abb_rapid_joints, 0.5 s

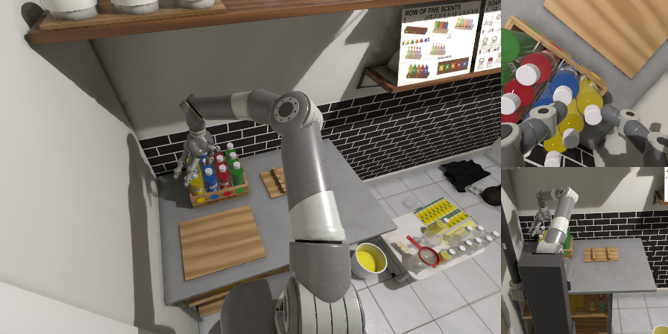R joints 15 65 55 75 -71 78 -108, 691 193 279, -5 7 -100, -62 78 8, 40, tips 0 -33 176, 30 116 164, 0 30 178, -30 116 164. Torso joints 962. Base. Camera 16 140 1028, 63 -15 -76, -23 -97 0
MoveAbsJ [15.1,65.4,55.3,75.0,-71.5,78.1,-107.9], vmax, fine, tool0;
g_MoveTo 40.0;
Set_thumb [0.0,-32.9,175.5];
Set_index [30.3,115.9,164.2];
Set_middle [0.0,30.4,178.2];
Set_ring [-30.3,116.5,164.0];
Set_torso [962.1];
Set_base [0.0,0.0,0.0];

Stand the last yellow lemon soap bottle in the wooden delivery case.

MoveAbsJ [31.8,57.7,58.7,91.3,-69.3,74.3,-110.3], vmax, fine, tool0;
g_MoveTo 39.9;
Set_thumb [0.0,-32.6,175.5];
Set_index [30.3,124.1,157.8];
Set_middle [0.0,30.0,178.1];
Set_ring [-30.3,125.8,155.6];
Set_base [0.2,0.0,0.0];
